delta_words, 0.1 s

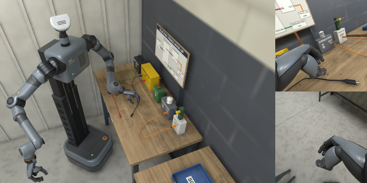R -592 1283 629, 57 82 8, -64 50 -59, 23, tips 17 27 123, 25 66 125, 6 67 124, -13 40 67. L -29 1295 1281, 37 89 -28, -93 34 -14, 23, tips 17 -27 124, 25 -67 125, 6 -67 125, -13 -40 67. Base. Camera 2246, 0 68 74, 100 1 0

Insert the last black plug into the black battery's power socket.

R right 0 close 1t500500500i500500500m500500500r500501500 L left 2 down 8 near 8 tipaway 3 cw 9 tipright 1 open 1t499501500i500500500m500500500r500500500 B500500500
